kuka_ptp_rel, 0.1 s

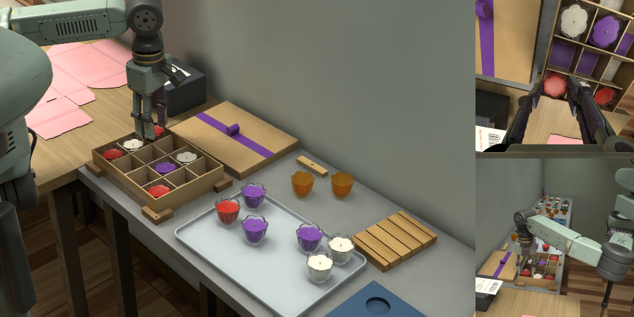R joints -60 100 81 113 77 94 40, 671 19 68, 0 0 -100, -100 7 0, 45. Torso joints 588. Base. Camera -364 -751 877, 72 39 -58, 48 -88 0

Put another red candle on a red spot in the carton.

GRIP(43.3)
